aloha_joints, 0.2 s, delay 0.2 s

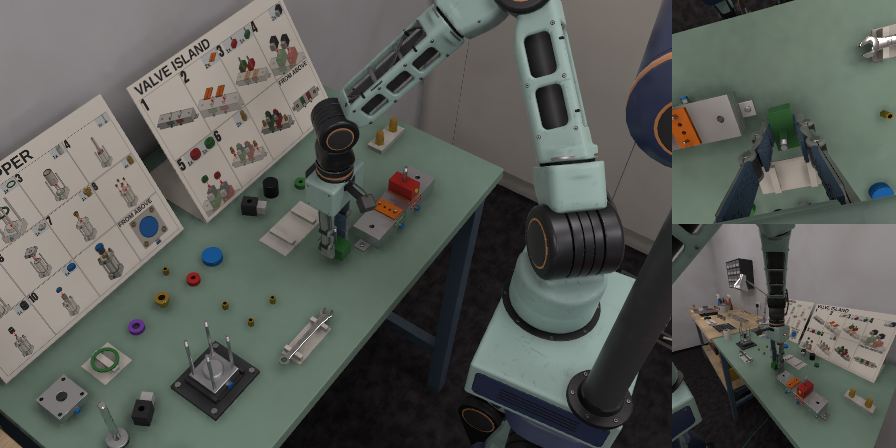R joints 54 45 60 123 -56 47 -131, 428 -38 44, 0 0 -100, 11 99 0, 29. Torso joints 430. Base. Camera 8 765 1115, 31 -59 -75, -89 -46 0
[0.945, 0.782, 1.048, 2.143, -0.984, 0.823, -2.292, 0.21, 0.430, 0.000, 0.000, 0.000]

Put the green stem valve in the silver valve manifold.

[0.982, 0.609, 1.008, 2.152, -0.756, 0.786, -1.834, 0.14, 0.430, 0.000, 0.000, 0.000]
